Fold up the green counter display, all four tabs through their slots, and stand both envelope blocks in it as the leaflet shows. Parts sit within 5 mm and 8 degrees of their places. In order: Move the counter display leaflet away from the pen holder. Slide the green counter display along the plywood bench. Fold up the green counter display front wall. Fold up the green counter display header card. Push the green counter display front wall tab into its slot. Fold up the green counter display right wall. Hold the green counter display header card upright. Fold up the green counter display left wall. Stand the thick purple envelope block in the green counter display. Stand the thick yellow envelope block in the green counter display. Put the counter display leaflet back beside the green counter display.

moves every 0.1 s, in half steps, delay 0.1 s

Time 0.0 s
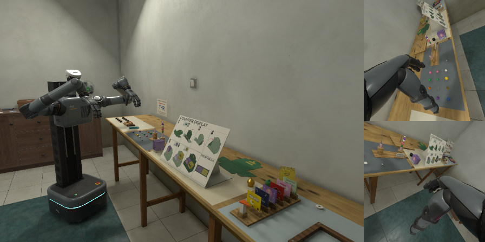C512 R347573621500600500587500450096t517487622i529606624m506607625r482607621e253564597 L394566704500600500414500551096t517513622i529394623m506393625r482393621e363565796

hold
R500496500 L500496500
R500488500e500488500 L500488500e500488500
R500476500e500476500 L500476500e500476500
R498464501e500464500 L498464501e500464500
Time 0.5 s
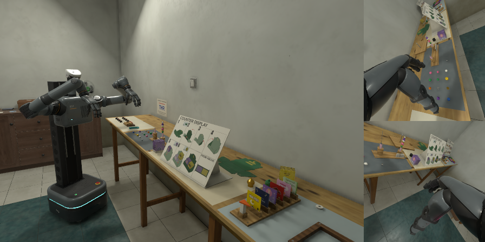C512 R347571621500600500587500450096t517487622i529606624m506607625r482607621e253563597 L394564704500600500414500551096t517513622i529394623m506393625r482393621e363564795

R498454501e500456500 L498456501e500458500
R500448500e503452501 L500448500e501452497
R500452500e503456501 L500452500e501456497
R500460500e500462500 L500458500e501460497
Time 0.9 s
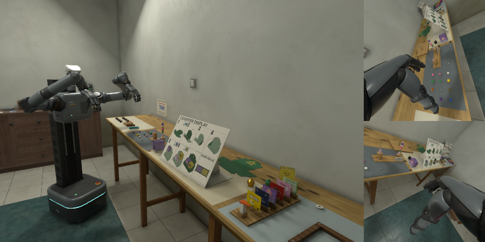C512 R347561622500600500587500450096t517487622i529606624m506607625r482607621e254553597 L394554704500600500414500551096t517513622i529394623m506393625r482393621e363555795

R500462500e500462500 L500462500e500464500
R500464500e500464500 L500464500e500464500
R500464500e500464500 L498466501e500464500
R500462500e500462500 L500462500e500462500
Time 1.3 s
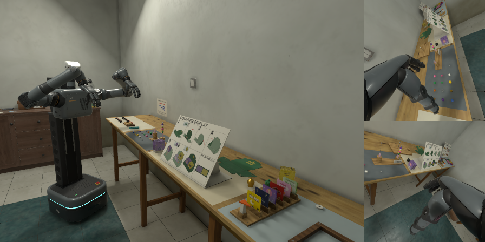C512 R347553621500600500587500450096t517487622i529606624m506607625r482607621e254545597 L394546704500600500414500551096t517513622i529394623m506393625r482393621e363546795

R500462500e500462500 L500462500e500462500
R500464500e500464500 L500464500e500462500
R500462500e500462500 L500462500e500462500
R498460501e500460500 L500460500e500460500
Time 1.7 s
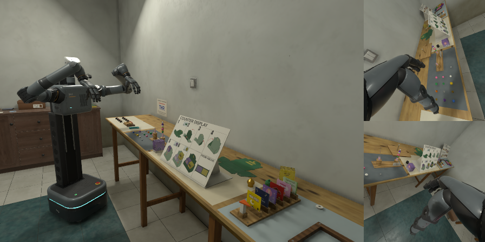C512 R347544621500600500587500450096t517487622i529606624m506607625r482607621e254537597 L394538704500600500414500551096t517513622i529394623m506393625r482393621e363538795

R498458501e500458500 L498458501e500458500
R500456500e500456500 L498456501e500456500
R500456500e500456500 L500454500e500456500
R500460500e500458500 L500458500e500458500
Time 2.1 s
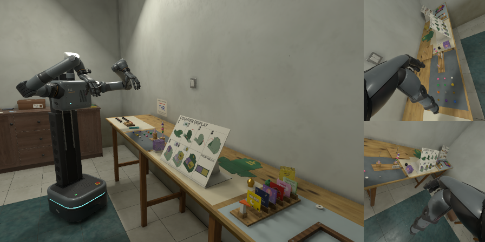C512 R347535621500600500587500450096t517487622i529606624m506607625r482607621e254528597 L394528704500600500414500551096t517513622i529394623m506393625r482393621e363529795

R500464500e497460499 L500464500e499460503
R500472500e495466498 L500474500e497464504
R500484500e497478499 L500484500e497476504
Le500494500
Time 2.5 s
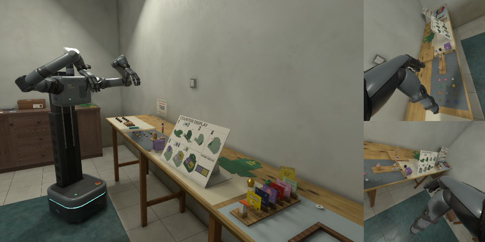C512 R347528621500600500587500450096t517487622i529606624m506607625r482607621e253519597 L394522704500600500414500551096t517513622i529394623m506393625r482393621e363520795

hold
hold
hold
hold
B501500499
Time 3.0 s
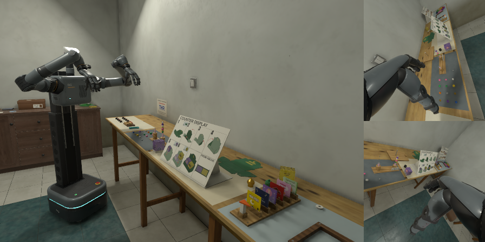C512 R347528621500600500587500450096t517487622i529606623m506607625r482607621e253518597 L394521704500600500414500551096t517513622i529394623m506393625r482393621e363520796

B505500495
B512500488
B519500480
R503502494 B526499473
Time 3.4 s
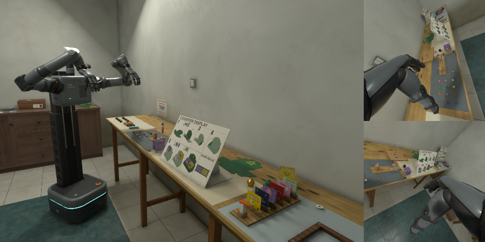C512 R347528620501600500586499449096t517487622i529606624m506607625r482607621e253518596 L395521702500600499414501552096t517513622i529394623m506393625r482393621e366520793

L503502494 B532499466
B538499461
L499500496 B544498457
R500502497 B549498451
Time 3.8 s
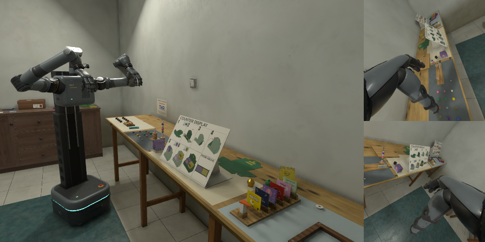C512 R348528603500600500581500441096t517487622i529606623m506607625r482607621e252518589 L403521680500600499420501560096t517513622i529394623m506393625r482393621e383520774

B554497446
B557497443
L499500496 B562496439
B565496437
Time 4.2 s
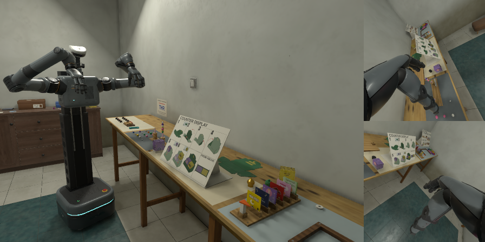C512 R345528576500600500570500429096t517487622i529606623m506607625r482607621e248518578 L413521643500600499430500572096t517513622i529394623m506393625r482393621e408520739

B567496434
B569496432
B571495430
R497500498 B570495430
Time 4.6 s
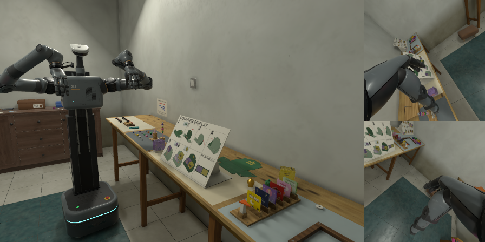C512 R337528544500600500554500416096t517487622i529606623m506607625r482607621e242518565 L416521596500600499446500584096t517513622i529394623m506393625r482393621e431520691

B570495431
B570495432
B568495433
B565495436
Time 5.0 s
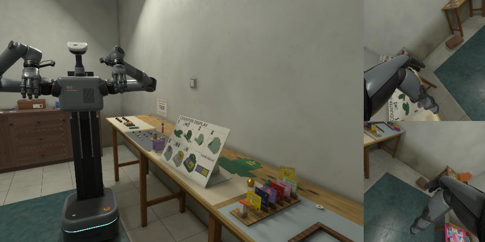C512 R320528511500600500535500406096t517487622i529606623m506607625r482607621e232518552 L409521545500600500466500594096t517513622i529394623m506393625r482393621e443520635

B563496439
B560496442
B555497446
B552497450
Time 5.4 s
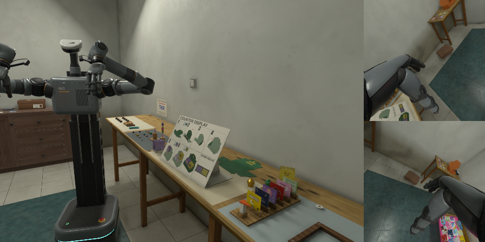C512 R300528486500600500516500401096t517487622i529606623m506607625r482607621e221518543 L393522502500600500484500599096t517513622i529394623m506393625r482393621e445520584

B547497455
B541498459
R500498502 L500498504 B535498466
B529498473
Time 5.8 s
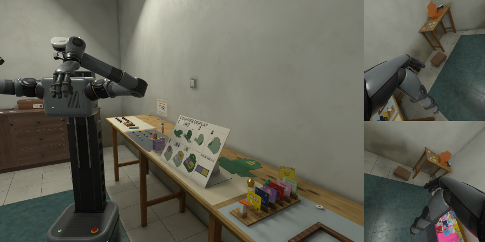C512 R281528470500600500502500400096t517487622i529606623m506607625r482607621e212518538 L376522472500600500499500600096t517513622i529394623m506393625r482393621e439520545

B523499479
R502498504 L502498506 B516499488
R504498504 L504498506 B510499493
hold
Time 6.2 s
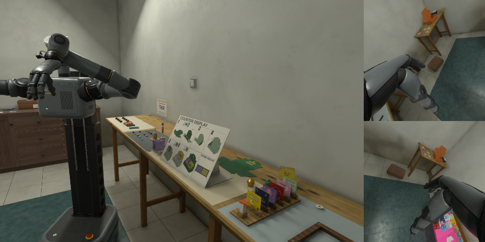C512 R272528462501600500495500400096t517487622i529606623m506607625r482607621e208518535 L366521458500600500506500600096t517513622i529394623m506393625r482393621e434520527

B502499502
B503499508
L500500500 B507499515
B510499522
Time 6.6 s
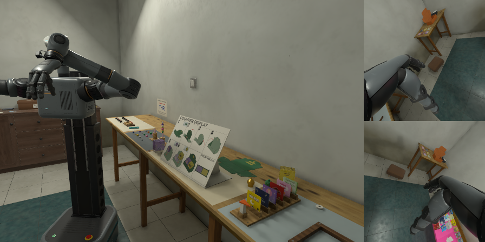C512 R273528461500600500495500400096t517487622i529606623m506607625r482607621e208518533 L368521458500600499505501600096t517513622i529394623m506393625r482393621e435520526

R504502494 L504502494 B512500529
B515500537
B518500543
L502500502 B520500549
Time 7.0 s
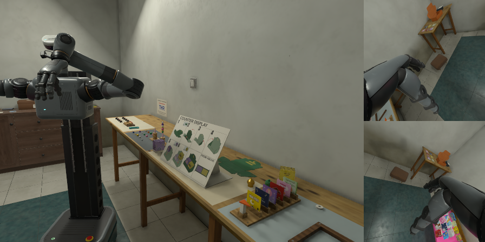C512 R282528452500600500503500400096t517487622i529606623m506607625r482607621e213518519 L377521455500600500498500600096t517513622i529394623m506393625r482393621e439520530

B522501556
B524501562
R504500499 B527502567
L504500501 B529502571
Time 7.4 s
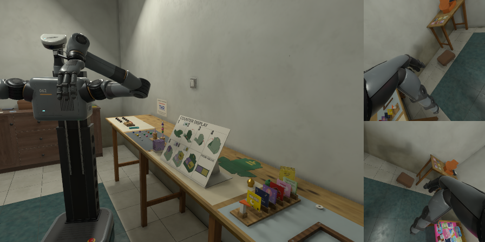C512 R302528439501600500516500401096t517487622i529606623m506607625r482607621e224518496 L396521455500600500484500599096t517513622i529394623m506393625r482393621e447520537

B530502575
B532503579
B534503583
B536504585
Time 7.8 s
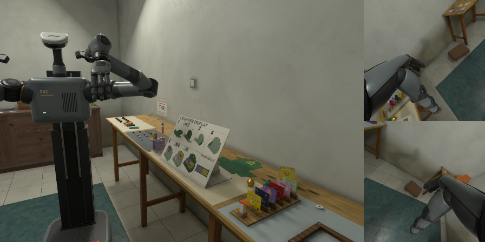C512 R334528425500600500535500406096t517487622i529606623m506607625r482607621e246518465 L423521460500600500465500594096t517513622i529394623m506393625r482393621e457520550

L504502500 B536504585
B538504587
R503500502 B538504586
B539505587
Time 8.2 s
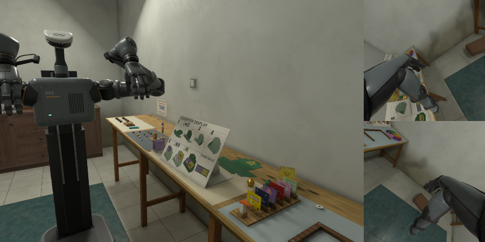C512 R377528417500600500557500418096t517487622i529606623m506607625r482607621e281518435 L454521473500600500443500582096t517513622i529394623m506393625r482393621e464520569

B539505588
B539505586
B540505585
B540505584
